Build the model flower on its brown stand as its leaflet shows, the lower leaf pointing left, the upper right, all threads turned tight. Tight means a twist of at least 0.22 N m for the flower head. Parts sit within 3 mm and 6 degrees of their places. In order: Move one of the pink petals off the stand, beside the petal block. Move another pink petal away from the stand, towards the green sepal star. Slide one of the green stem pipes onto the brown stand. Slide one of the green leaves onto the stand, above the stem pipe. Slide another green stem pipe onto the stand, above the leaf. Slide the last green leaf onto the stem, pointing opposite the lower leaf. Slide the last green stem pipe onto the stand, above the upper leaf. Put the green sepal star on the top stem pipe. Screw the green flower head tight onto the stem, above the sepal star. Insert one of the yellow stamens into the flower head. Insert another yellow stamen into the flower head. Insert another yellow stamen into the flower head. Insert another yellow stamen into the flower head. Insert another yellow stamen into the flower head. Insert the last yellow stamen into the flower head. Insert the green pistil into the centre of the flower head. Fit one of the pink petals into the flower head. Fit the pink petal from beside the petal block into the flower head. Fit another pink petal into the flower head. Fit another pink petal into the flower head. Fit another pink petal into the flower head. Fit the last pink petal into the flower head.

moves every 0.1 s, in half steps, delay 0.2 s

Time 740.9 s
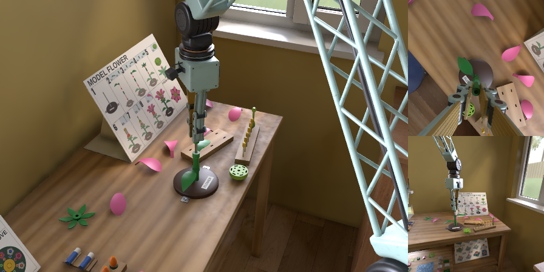C534 R497690531500600500463500593016e543527456

R500538498
R500528500
R500516500
hold
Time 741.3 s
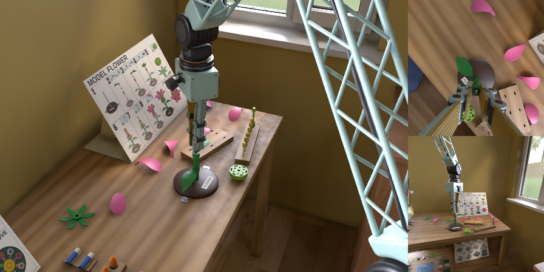C534 R497698531500600500463500593015e540530460

hold
hold
R500500500500500500524
hold
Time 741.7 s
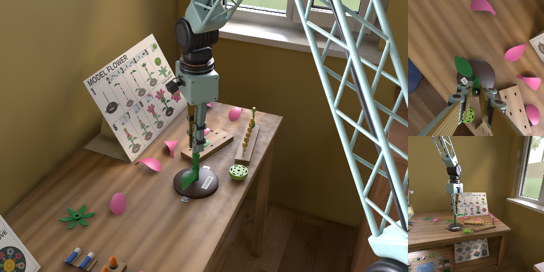C534 R497699531500600500463500593015e540530460

hold
hold
hold
hold
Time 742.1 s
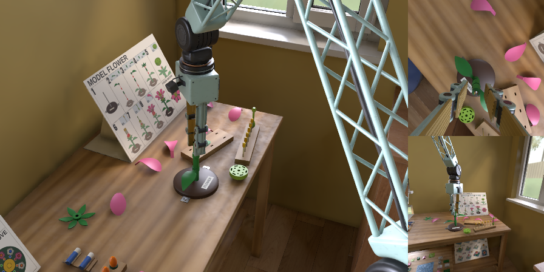C534 R497699531500600500463500593040e540530460

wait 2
R500474500
R496446499
R483418493
R465420483500502500494
R431462468
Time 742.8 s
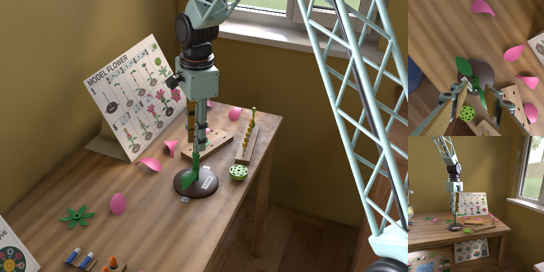C534 R497691531500600500463500593040e543527455

R403512456498504498500
R386550449498504498500
R386552447498504500500
R388546447500504502500
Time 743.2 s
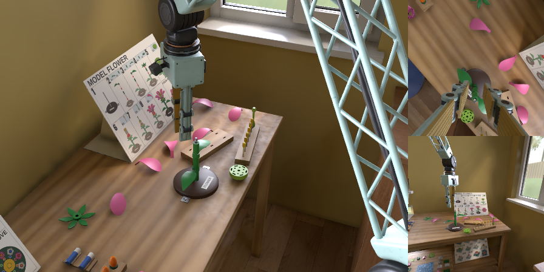C534 R481687524501600500466500594034e533528451

R388548449499504504500
R388548445499504504500
R388548449499504504500
R386550447499504504500
